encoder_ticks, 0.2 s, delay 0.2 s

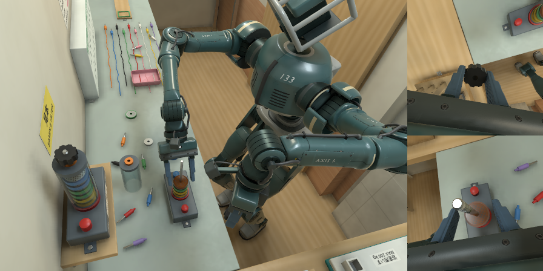R joints 100 11 -104 79 -71 44 -11, 533 109 120, 18 58 -80, 96 -30 0, 60. L joints 136 47 -127 84 112 -84 159, 526 326 256, 19 4 -98, -74 -65 -17, 35. Torso joints 365. Base. Camera 788 509 856, -42 -52 -74, -84 54 9
3188,2179,869,2945,1238,2549,1924,60,3601,2578,600,3007,3327,1090,3860,35,365,0,0,2048

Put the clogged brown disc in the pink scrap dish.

3181,2179,865,2945,1232,2542,1924,53,3601,2578,600,3007,3327,1090,3860,0,365,0,0,2048
